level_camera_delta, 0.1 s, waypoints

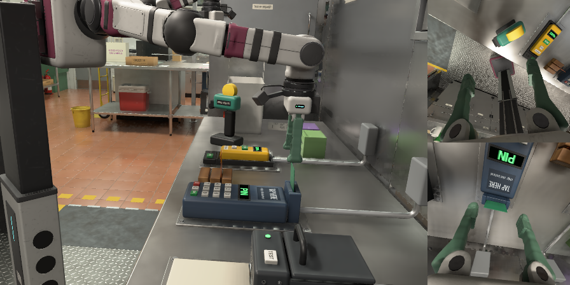R 180 236 778, 0 100 1, 9 -1 100, 76. L -11 42 1362, 0 100 0, 65 0 -76, 100. Camera 397, 1 28 96, 100 -3 0

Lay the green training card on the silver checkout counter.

R502505495499500500500 L501500501
